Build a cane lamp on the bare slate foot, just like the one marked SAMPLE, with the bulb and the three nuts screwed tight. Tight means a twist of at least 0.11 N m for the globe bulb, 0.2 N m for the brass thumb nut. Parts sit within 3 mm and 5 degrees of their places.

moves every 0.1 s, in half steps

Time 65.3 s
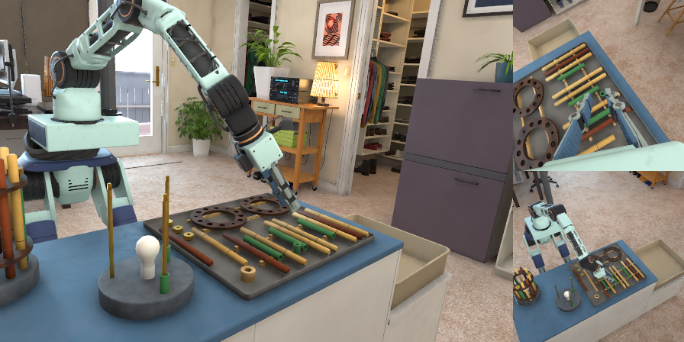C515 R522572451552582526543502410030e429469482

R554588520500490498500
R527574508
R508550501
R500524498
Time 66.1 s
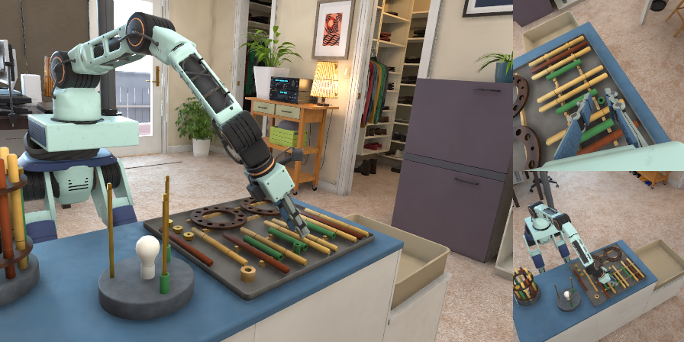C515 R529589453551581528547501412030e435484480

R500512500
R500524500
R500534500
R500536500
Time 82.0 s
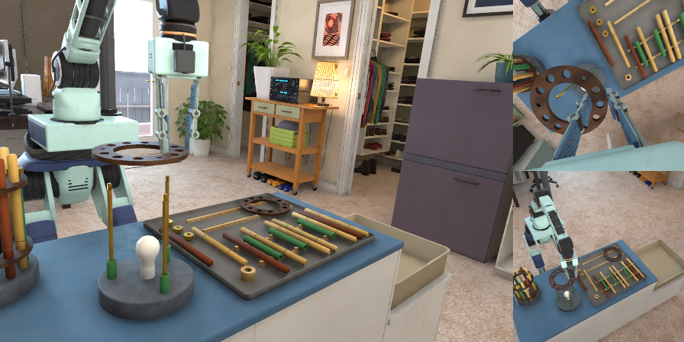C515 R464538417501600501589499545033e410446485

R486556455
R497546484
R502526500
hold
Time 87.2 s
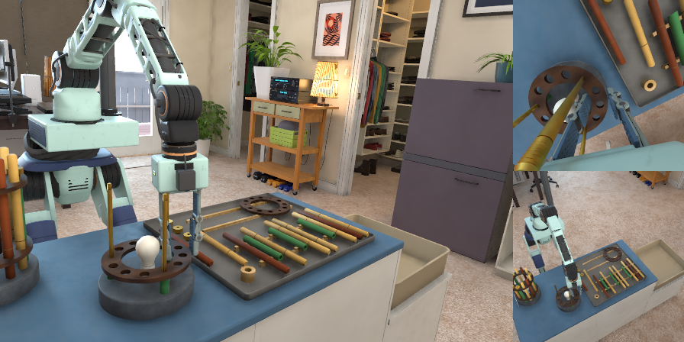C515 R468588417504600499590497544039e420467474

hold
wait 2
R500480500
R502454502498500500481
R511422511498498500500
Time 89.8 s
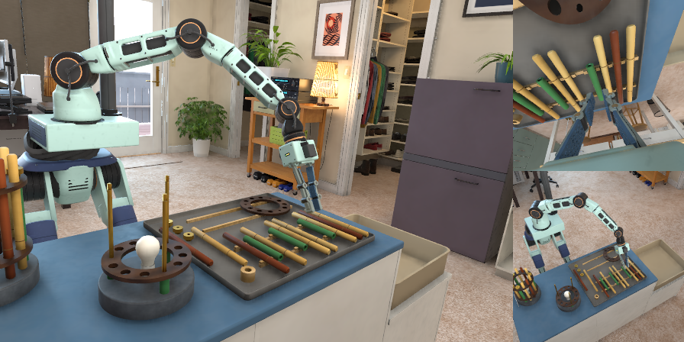C515 R545591496531588465574500567020e451481537

hold
hold
hold
hold
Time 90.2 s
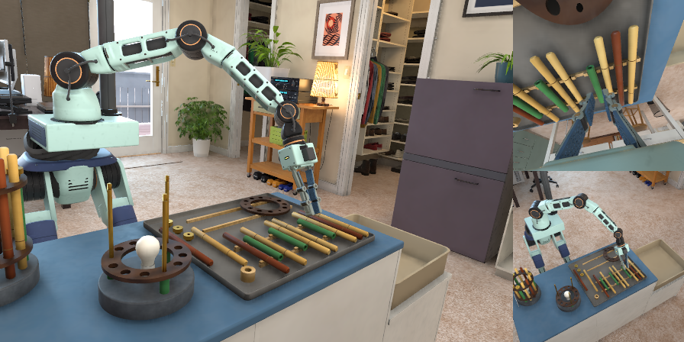C515 R545592496532588466574500568020e451481537

R500512500500498500500
R498526500
R496532500
R498528500
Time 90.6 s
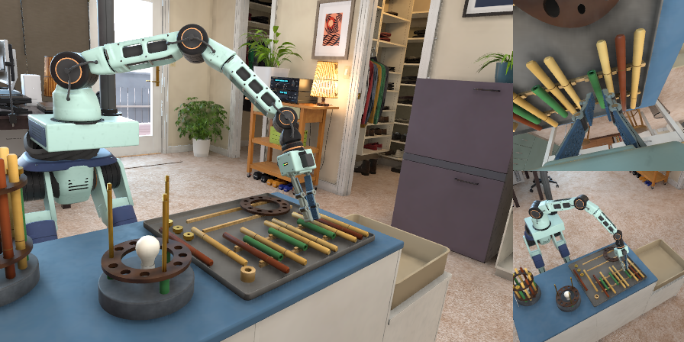C515 R544597496532588466573500568020e452484537

R500524500
R500524500
R500522500
R500516500
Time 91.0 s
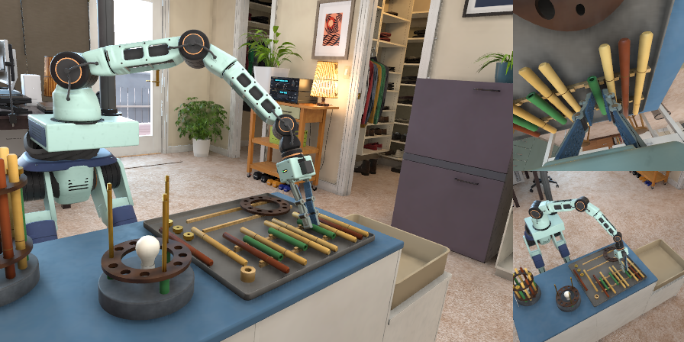C515 R544602496532588466573500568020e453488537

R500512500
hold
hold
R500500500500500500479
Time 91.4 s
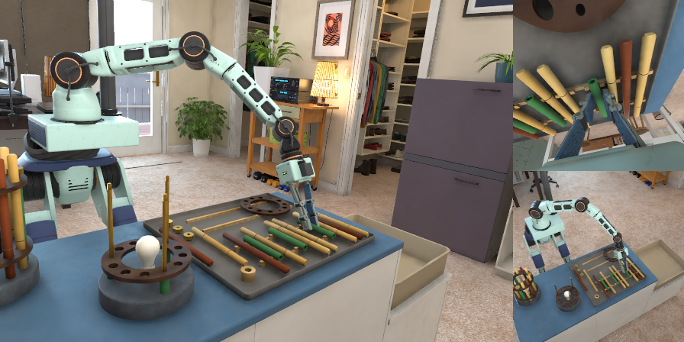C515 R544603496532588466573500568020e453489537

hold
hold
hold
hold
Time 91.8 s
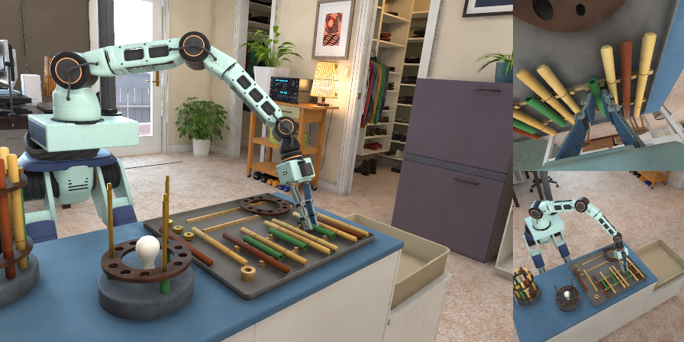C515 R544603496532588466573500568016e453489537

hold
R500480500
R498456498
R489426489501496506500
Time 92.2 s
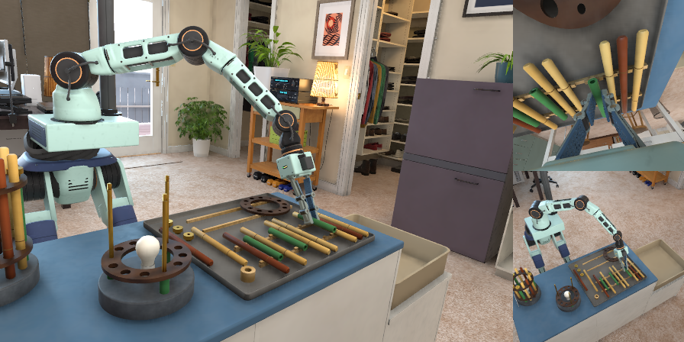C515 R544599496532588466573500568016e452485537

R478408476499490514500
R460404453498482526500
R444418434497474536500
R433434421498468542500
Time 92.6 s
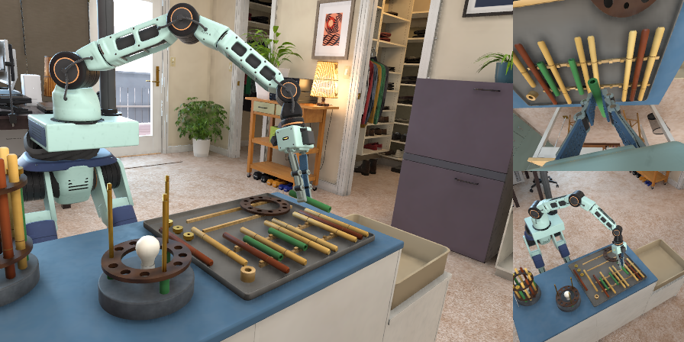C515 R537579487521592468562513577016e447471528

R426442414496464545500
R424446412496464547500
R424446412496464549500
R424446412496464549500
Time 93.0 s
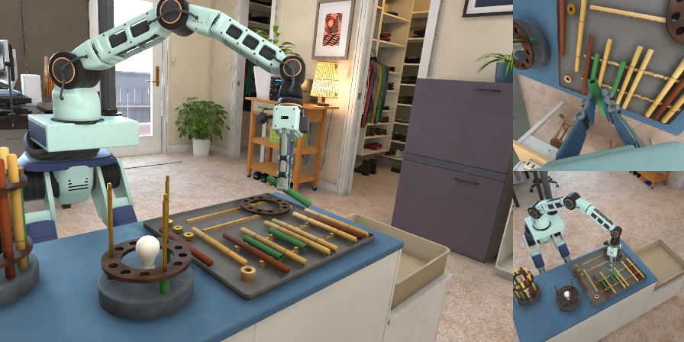C515 R521567468498595468531531590016e444468515

R424446414496464547500
R424446414494464547500
R424446414494464547500
R426446414494464547500
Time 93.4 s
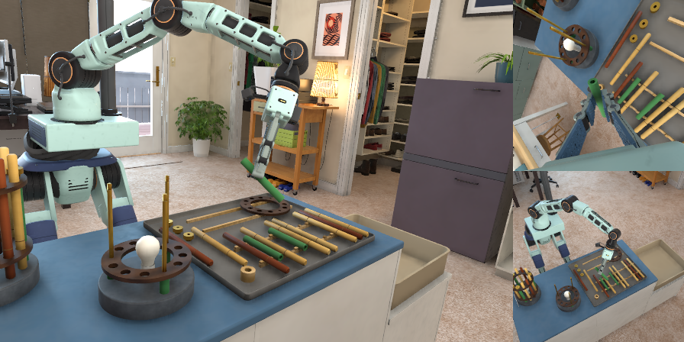C515 R503553447474588460488538592016e442469508

R426444412494464547500
R424444412494464547500
R429444416496466545500
R429444416496466545500
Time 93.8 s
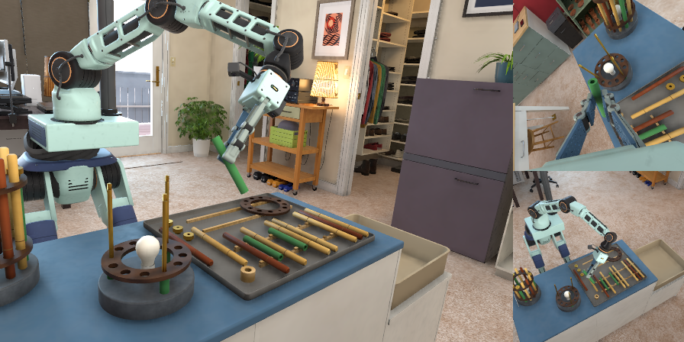C515 R487541427459575448452531582016e440467504

R426446414494464547500
R426444414494464547500
R428444414496464547500
R433456417496466543500
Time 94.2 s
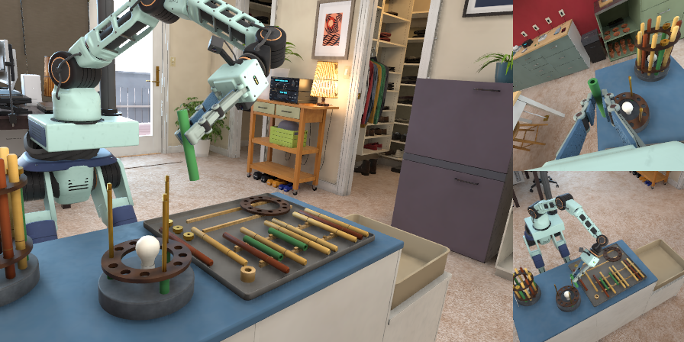C515 R471529408452557433424511564016e436461502

R440470427495468539500
R462500453496478526500
R484528479
R497526494498498502500
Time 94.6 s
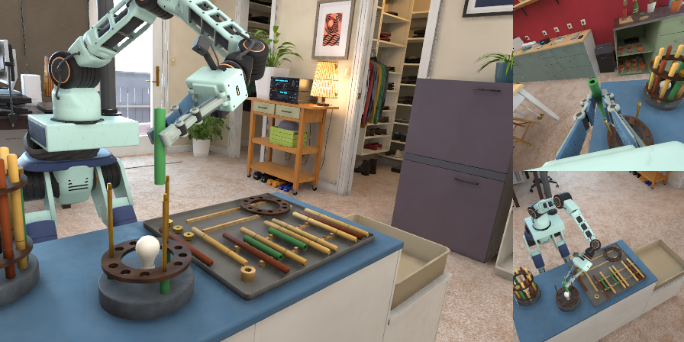C515 R464530399453548426415500553016e434459501

hold
hold
hold
hold
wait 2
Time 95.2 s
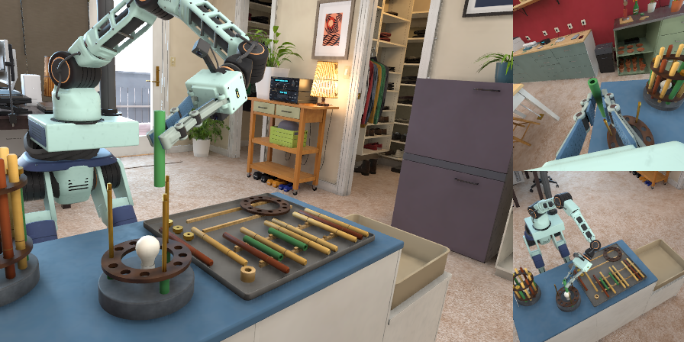C515 R464531399454548425415500553016e434459501

R504504502
R506508503
R508510503
R506508503
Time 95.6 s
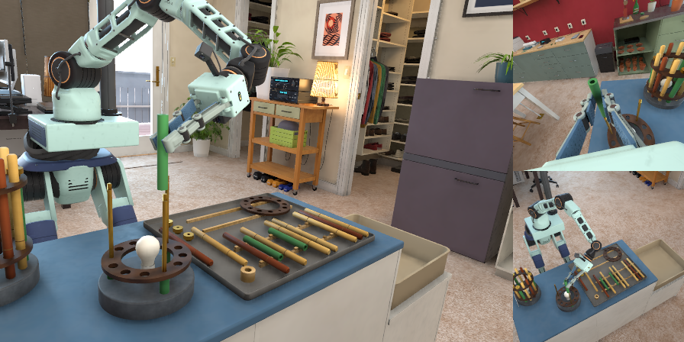C515 R465532400454548425415500553016e435460501

R506508503
R506508503
R504510502
R502510500
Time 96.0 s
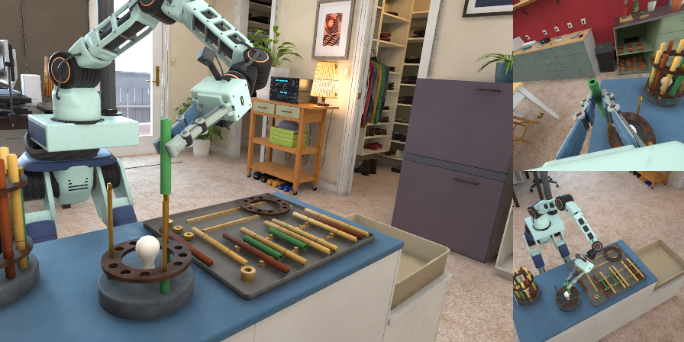C515 R466534400453548425415500553016e436462501

R500510500
R500510500
R500512500
R500508500
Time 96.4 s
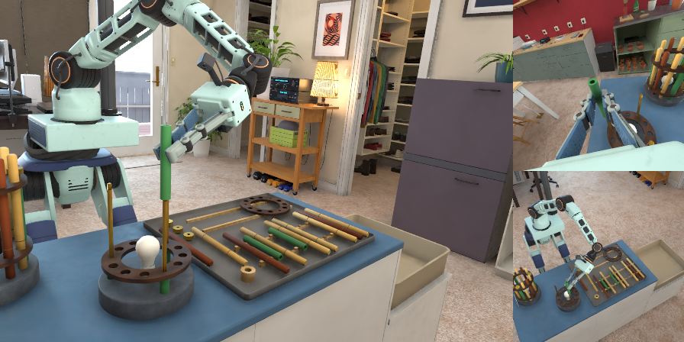C515 R466536400453548425415500553016e436463501

hold
hold
R500506500
R500524500
R500546498
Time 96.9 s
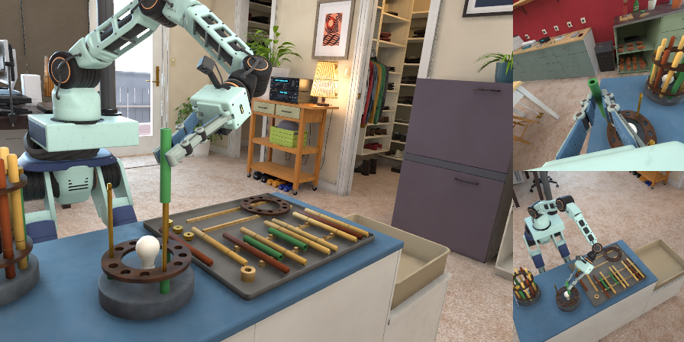C515 R466539400453548425415500553016e437464501

R502570498
R502586500
R502594500502498500500
R502588500
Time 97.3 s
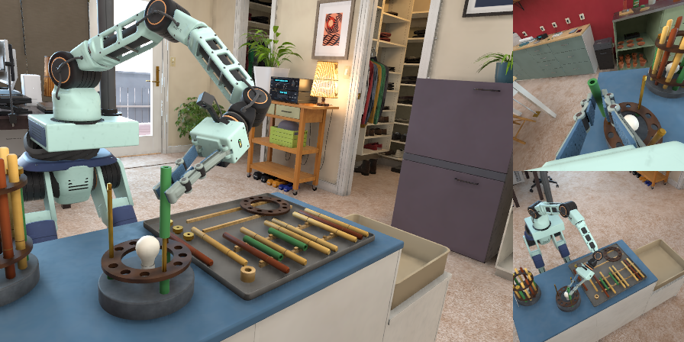C515 R466554400453547426415500553016e442474499

R502576500
R502560500500500500500
R502540500
R502520500
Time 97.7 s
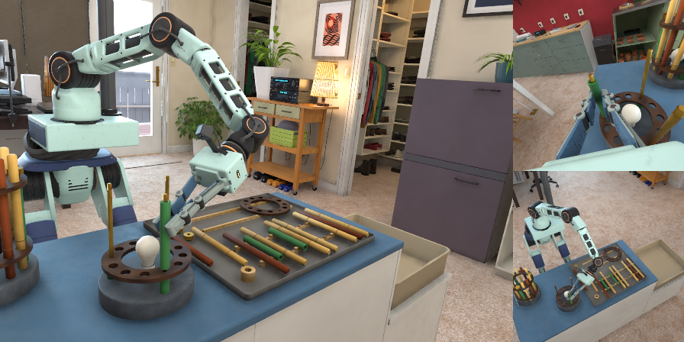C515 R466570400453548426415499553016e444483497

R502506500
R502502500
hold
hold
R502500500500500500510
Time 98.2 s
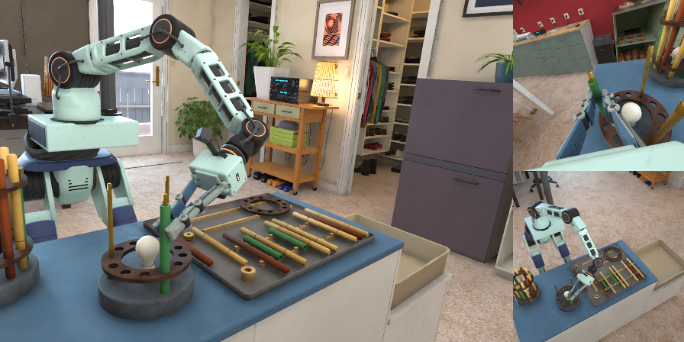C515 R466571400453548426415499553016e445484497

R502500500500500500508
hold
hold
hold
hold
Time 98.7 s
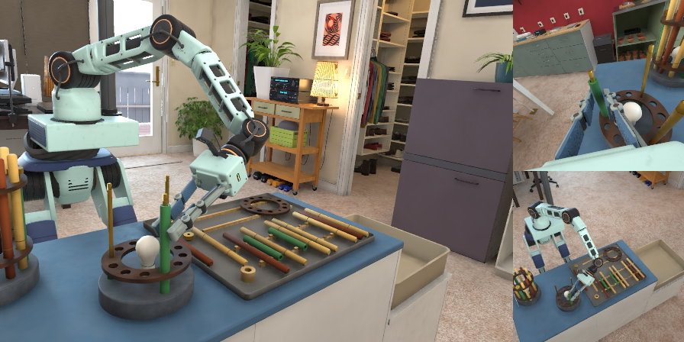C515 R466571400453548426415499553024e445484497

R509488515
R521480534502502498497
R539478559503510490500
R550484574502518478500
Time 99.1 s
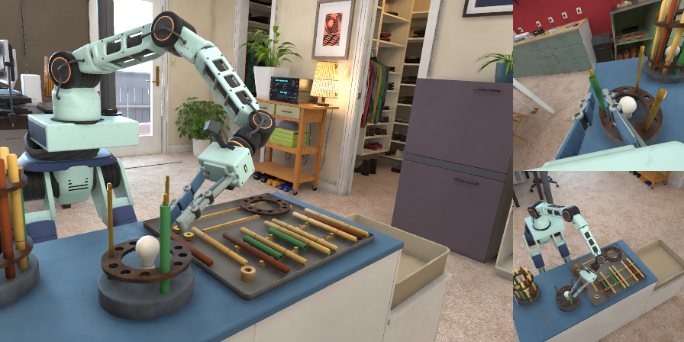C515 R471567407453550428417502556021e445481500

R552498574503528464500
R550512568504536455500
R547522562504540453500
R547524562504540451500
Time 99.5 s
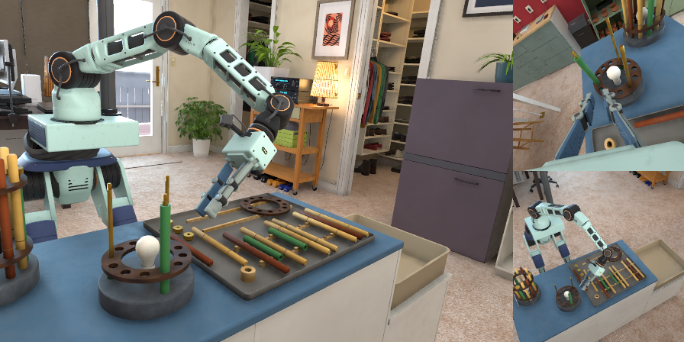C515 R482569423454566441437523574021e446481502

R547520560506538451500
R547518560506536451500
R547520560506538453500
R549520562506538451500
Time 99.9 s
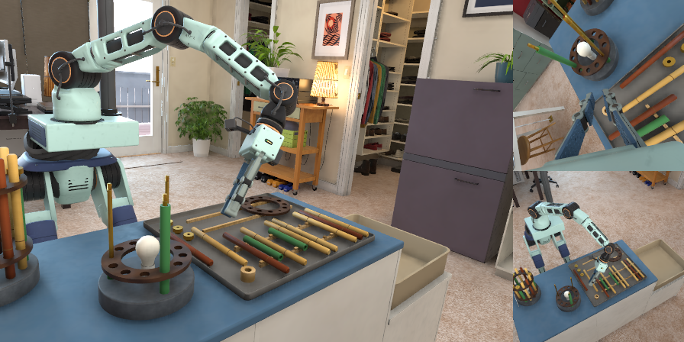C515 R492573437466583455473537589021e444477502

R549520562504538451500
R550518564504538451500
R549520562506538451500
R549520560506538451500
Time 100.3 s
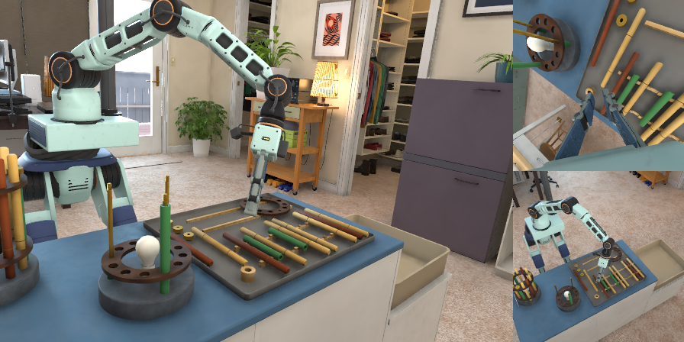C515 R502577449484592464509538592021e442469506

R549518560506538451500
R549518562506538451500
R549516560504538451500
R549518562504538451500
